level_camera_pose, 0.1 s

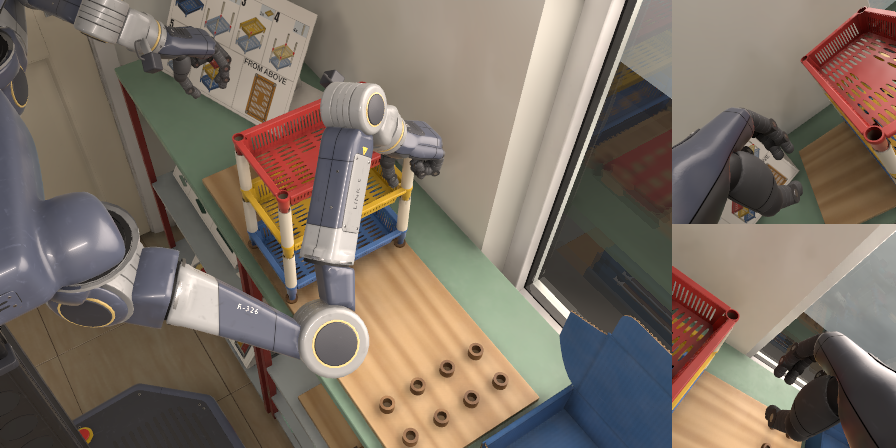R 109 846 780, 0 100 1, 85 0 53, 32, tips 15 23 124, 24 70 125, 6 70 125, -10 40 66, -21 39 60. L -231 845 994, 11 99 8, -85 14 -52, 32, tips 15 -23 124, 23 -71 126, 7 -71 125, -10 -40 66, -21 -39 60. Base. Camera 1215, 0 78 63, 100 0 0
R527711445500600501585500553032t500500500i500500500m500500500r500500500l500500500 L442711499511599508415514448032t500500500i500500500m500500500r500500500l500500500 B500500500

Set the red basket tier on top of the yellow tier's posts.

L442711498
